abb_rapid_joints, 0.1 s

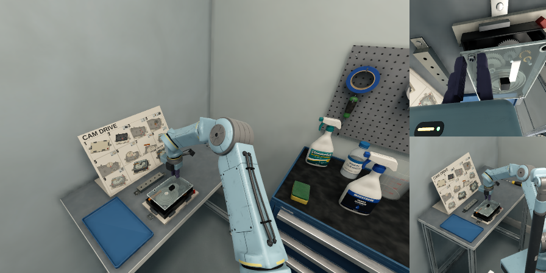R joints 16 52 34 81 -50 67 -114, 662 38 72, 0 0 -100, -85 -52 0, 17. Torso joints 523. Base. Camera 23 152 682, 79 -31 -53, -37 -93 0
MoveAbsJ [15.7,51.6,34.5,80.8,-50.4,67.3,-114.0], vmax, fine, tool0;
g_MoveTo 16.7;
Set_torso [523.0];
Set_base [0.0,0.0,0.0];

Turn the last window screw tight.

MoveAbsJ [18.9,54.1,40.8,79.7,-57.0,70.9,-138.1], vmax, fine, tool0;
Set_base [-0.2,0.0,0.0];
